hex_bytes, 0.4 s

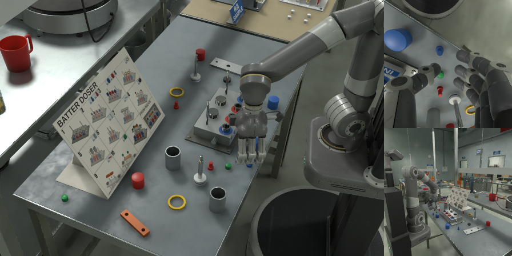R 209 1121 1063, 1 99 -11, 11 -11 -99, 26, tips 0 -26 176, 30 23 178, 0 23 178, -30 23 178. Base. Camera 2017, 2 69 72, 100 -3 0

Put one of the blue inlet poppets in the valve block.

8DE72986A7F88475A2D3E800800800800800800800800800800800800800800800
